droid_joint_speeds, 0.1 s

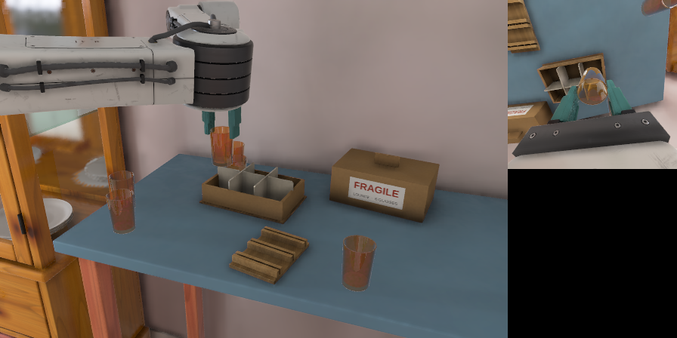R joints 48 86 -85 94 87 -95 47, 909 -87 171, 0 0 -100, 2 100 0, 52. Torso joints 408. Base. Camera 136 -533 461, 83 40 -39, 43 -90 0

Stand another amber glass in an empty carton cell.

[0.00, -0.08, -0.15, -0.04, -0.09, 0.15, -0.03, 0.50, 0.008, 0.000, 0.000, 0.00]
